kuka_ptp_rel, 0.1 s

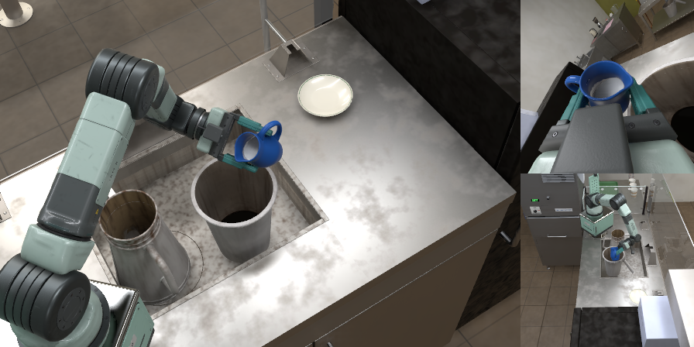R joints 11 60 13 97 94 -91 16, 465 -258 205, -15 -97 -20, -76 24 -60, 72. Camera -336 -557 1385, 52 20 -83, 25 -97 -8

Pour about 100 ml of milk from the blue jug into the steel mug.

GRIP(52.0)
